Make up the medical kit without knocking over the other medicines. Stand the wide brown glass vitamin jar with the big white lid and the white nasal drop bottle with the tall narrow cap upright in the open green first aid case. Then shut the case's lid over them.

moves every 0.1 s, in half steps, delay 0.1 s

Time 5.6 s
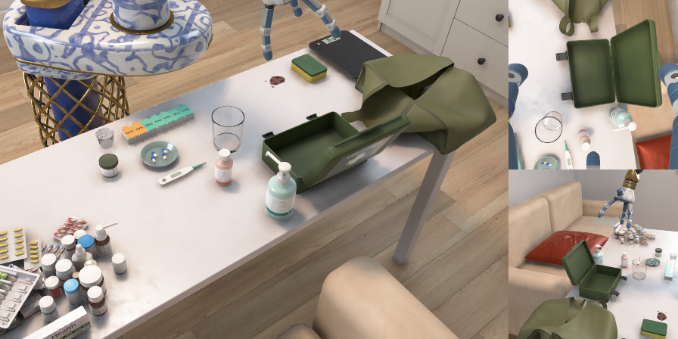C545 R532645498543590503501503400142t500418647i571541647m429541647e452554548

hold
R493502493t500506500i495497500m505497500
R480508481500504500500t500512500i490494500m510494500
R462514464500508500500t500511500i490494500m510494500
R446520449497512497500t500509499i491495499m509495499
R435526438493518496500t500506500i491495500m509495500
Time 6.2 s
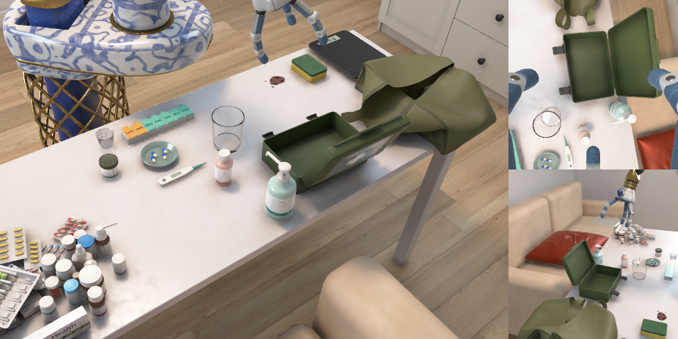C545 R527647493543590501498502400123t500430647i560535647m440535647e452554547

R426530433487522496500t500505500i490495500m510495500
R424530431482524496500t500506500i490494500m510494500
R427528434477526498500t500507500i490494500m510494500
R432526438474528498500t500508500i490494500m510494500
R437526441473528499500t500508500i490494500m510494500
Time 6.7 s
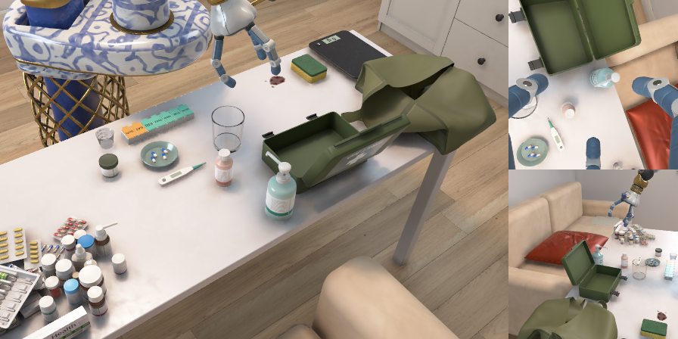C545 R508654475545587479477489403094t500440647i546526647m454526647e448554546

R440524444473528499500t500508500i490494500m510494500
R443524446475528501500t500508500i491495500m509495500
R452520457479524502500t500508500i495497500m505497500
R467516471484518502500t500511500i497498500m503498500
R480510481490512502500t500504500
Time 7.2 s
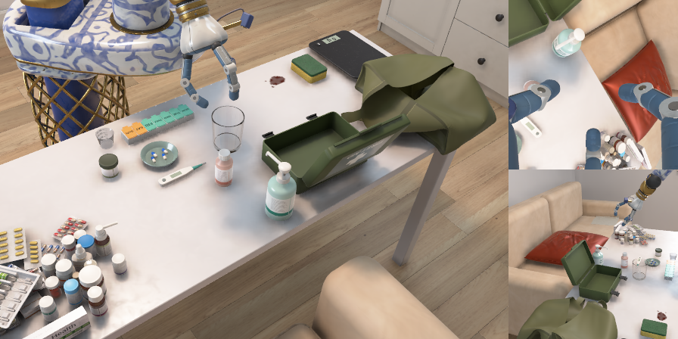C545 R494660461537580452456470415067t500453647i533519647m467519647e447554545

R481508485494508500500t500508499i488493497m512493497
R484506485494508500500t500503500i499500500m501500500
R484508485493508499500t500504499i498499499m502499499
R483510484492508500500t500502500i505503501m495503501e517504497
R467516471489516500500e543500486
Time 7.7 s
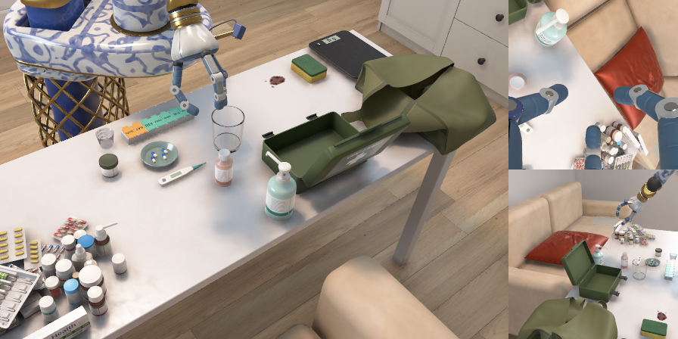C545 R490662457533578446450466420054t500461646i529517646m471517646e446555543

R446520446485526505500e571502474
R429530427485534508500e581522469
R421524423490534507500e577530462
R421526423499534504500e562534452
R424528423503532503500e549538442
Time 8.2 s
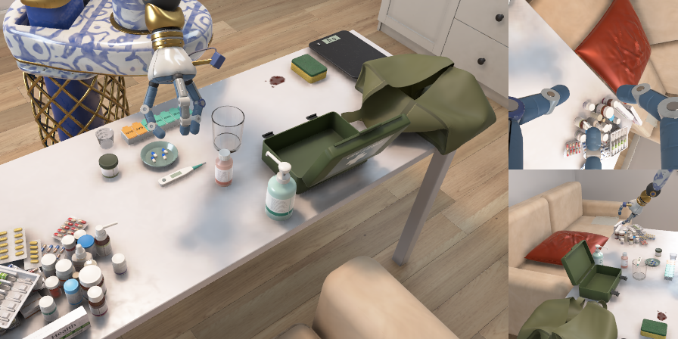C545 R474668442516573434434458438058t500463646i532518647m468518647e460559536

R424530423504530501500e534540435
R423532424503530500500e511538428
R424536426503528497500e489538424
R426542427504526496500e474540423
R429548430504522493500
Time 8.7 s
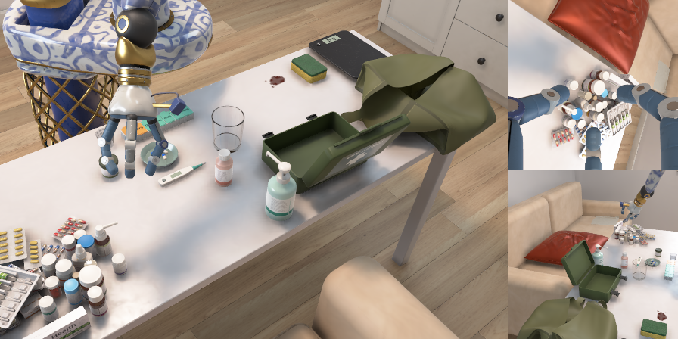C545 R454677422499576435420460455058t500463646i532518647m468518647e465568519

R430554431503520491500
R436562440503518491500
R446568449501516493500
R461562463501510493500
R475552477500506494500
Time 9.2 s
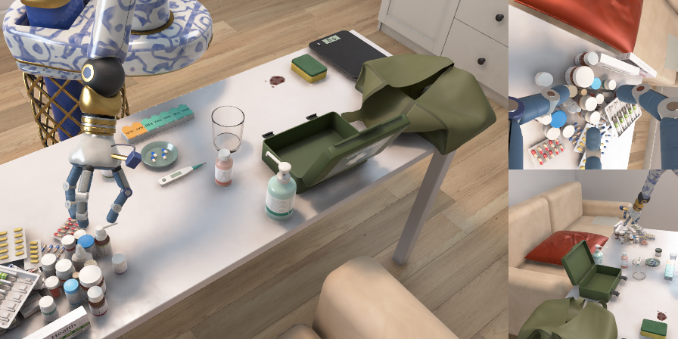C545 R439691408494578437412466467058t500463646i532518647m468518647e456581499

R487532488498504496500
R497514494
hold
hold
R504506487
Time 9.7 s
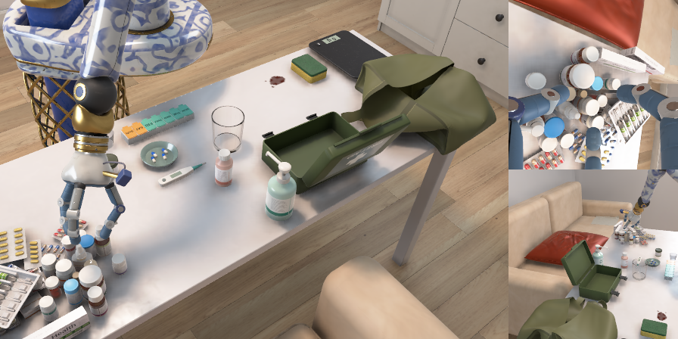C545 R435698404494578438410469470058t500463646i532518647m468518647e455588494

R508516474
R510528460
R510536452
R509542453
R506542464
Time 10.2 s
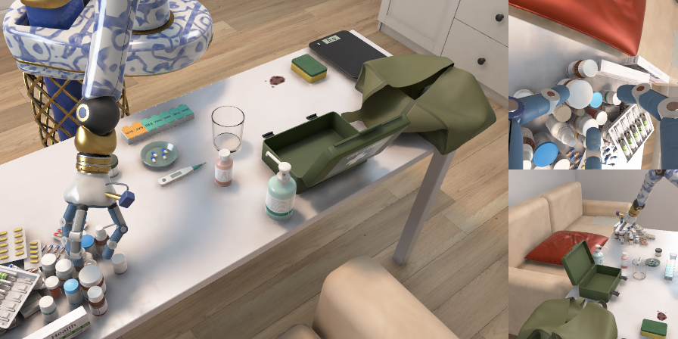C545 R438705395494578438410469470058t500463646i532518647m468518647e453594489

R505534477
R501526487t500502500i498499500m502498500
R498516496t500508500i496497500m504497500
R499508499t500504500m504498500
R500504500t500504500i496497500m505498500
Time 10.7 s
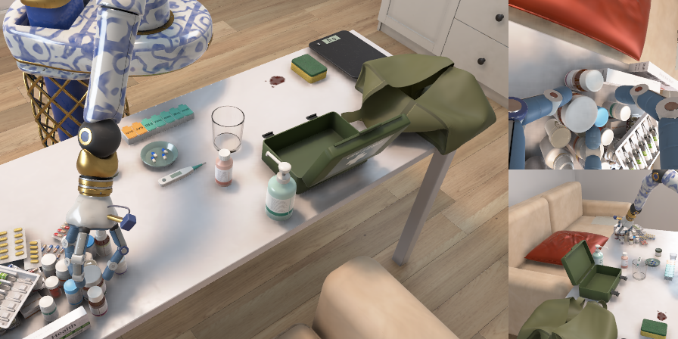C545 R438712391494578438410469470051t500468646i529517647m471517647e452603484

Rt500499500i496498500m504498500
Rt500501500i498499500m502499500
R500500503t500505499i495497498m505496498
Rt500508498i492496497m509494497
Rm509494496
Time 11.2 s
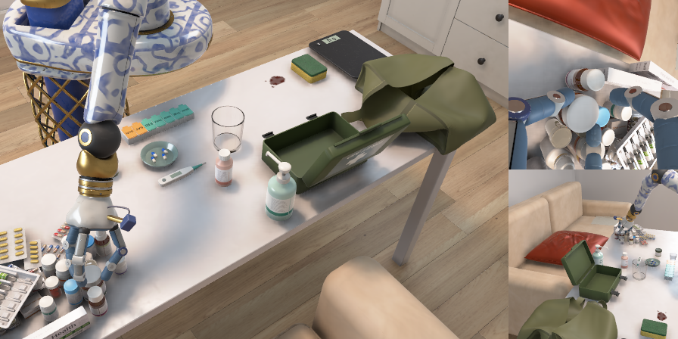C545 R438712391494578437410469470043t500470646i524513646m474516646e453604484

R500500500t500508498i494497498m510493496
Rt500508498m508492497
hold
R500492500
R500482500
